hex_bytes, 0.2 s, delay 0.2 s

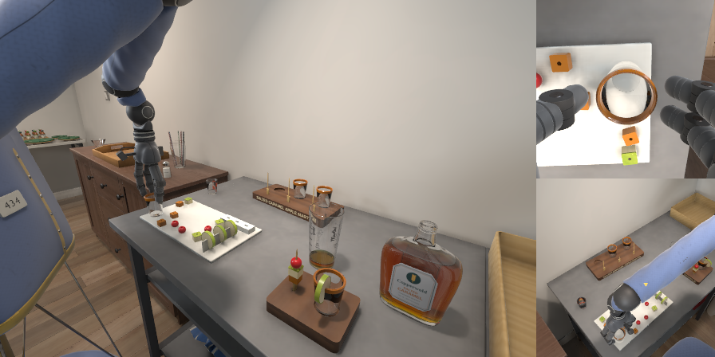R -382 310 760, 0 100 0, -71 0 70, 69, tips 0 -46 176, 15 45 178, -15 45 178. Base. Camera 401, 0 32 95, 100 -1 0

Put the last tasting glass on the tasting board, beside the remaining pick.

80E7FE83C8008008008B6800800800800800800800800800800800800
